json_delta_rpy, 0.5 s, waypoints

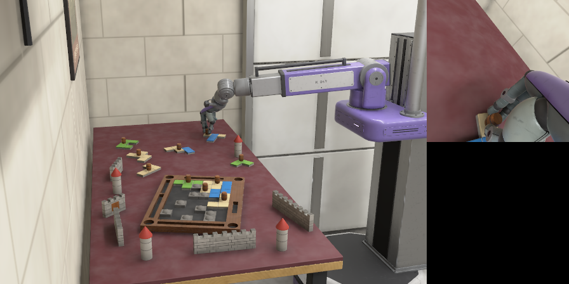R 667 -235 29, 0 0 -100, 38 -93 0, 11, tips 15 34 122, 24 60 122, 6 59 122, -9 31 76, -18 32 68. Base. Camera 1128 1816 672, -22 -92 -32, -97 23 -1

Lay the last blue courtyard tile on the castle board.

{"arm": {"position": {"x": -0.2, "y": 0.5, "z": 13.6}, "grip": 0.00, "thumb": {"thumb_x": 1.9, "thumb_y": 15.2, "thumb_z": -4.9}, "index": {"index_x": -1.1, "index_y": -8.0, "index_z": -2.1}, "middle": {"middle_x": -0.8, "middle_y": -8.4, "middle_z": -3.2}, "ring": {"ring_x": 0.2, "ring_y": -1.9, "ring_z": -7.0}, "little": {"little_x": 1.8, "little_y": -1.6, "little_z": -7.6}}, "base": {"forward": -0.1, "left": 0.0, "turn_left": 0.0}}
